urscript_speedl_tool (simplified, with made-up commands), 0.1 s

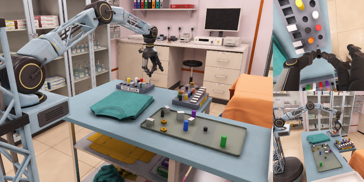R 98 400 1524, 3 100 4, 72 -5 69, 11, tips 0 -17 176, 30 95 176, 0 18 178, -30 102 174. Base. Camera 537, 0 34 94, 100 0 0

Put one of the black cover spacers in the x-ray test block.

speedl(in_tool([0.000, 0.000, 0.016, 0.00, 0.00, 0.00]), a=5)
rq_move(255)
set_thumb([0.000, 0.000, 0.000])
set_index([0.000, 0.000, 0.000])
set_middle([0.000, 0.000, 0.000])
set_ring([0.000, 0.000, 0.000])
set_base([0.000, 0.000, 0.00])
